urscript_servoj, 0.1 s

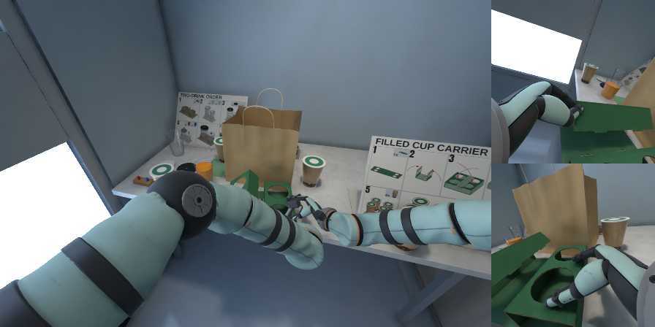R joints 98 51 -120 88 -41 -30 -132, 647 -102 60, 19 80 -56, 98 -17 9, 81, tips 20 -6 105, 18 86 105, 9 88 104. L joints 116 3 -123 72 112 -119 -103, 593 24 99, 87 13 -47, 15 -99 1, 0, tips 23 -41 100, 16 -46 104, 5 -42 102. Torso joints 175. Base. Head 4 22. Camera 199 5 549, 82 7 -56, 7 -100 -2
servoj([1.7074, 0.8964, -2.1023, 1.5275, -0.7104, -0.5216, -2.3027]) # right
rq_move(0) # right
set_thumb([0.020, -0.006, 0.105]) # right
set_index([0.018, 0.086, 0.105]) # right
set_middle([0.009, 0.088, 0.104]) # right
servoj([2.0203, 0.0494, -2.1468, 1.2531, 1.9609, -2.0724, -1.7951]) # left
rq_move(255) # left
set_thumb([0.023, -0.041, 0.100]) # left
set_index([0.016, -0.046, 0.104]) # left
set_middle([0.005, -0.042, 0.102]) # left
set_torso([0.175])
set_base([0.000, 0.000, 0.0000])
set_head([0.0697, 0.3842])

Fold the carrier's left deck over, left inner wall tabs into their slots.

servoj([1.6989, 0.8890, -2.1000, 1.5134, -0.7239, -0.5030, -2.2917]) # right
set_thumb([0.013, -0.007, 0.104]) # right
set_middle([0.003, 0.087, 0.105]) # right
servoj([1.8859, -0.0311, -2.1587, 1.1207, 1.9475, -2.3536, -1.8356]) # left
set_thumb([0.011, -0.061, 0.087]) # left
set_index([0.016, -0.025, 0.092]) # left
set_middle([0.004, -0.038, 0.099]) # left
set_base([0.000, 0.000, -0.0001])
set_head([0.0668, 0.3842])
